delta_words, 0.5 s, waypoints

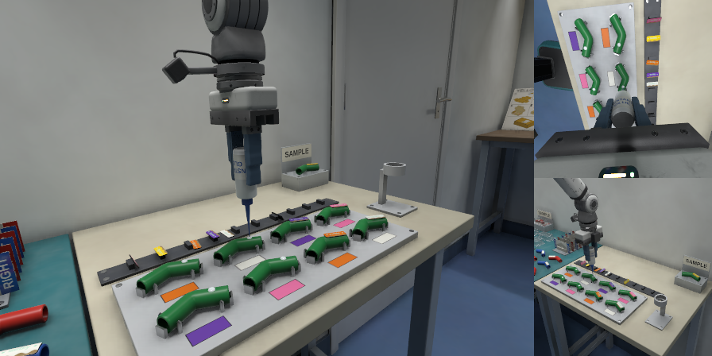R -36 100 419, 0 100 0, -60 0 80, 31. Camera 235, -1 25 97, 100 4 0

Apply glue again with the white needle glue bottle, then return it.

R right 160 up 54 away 97 tipaway 0 close 2
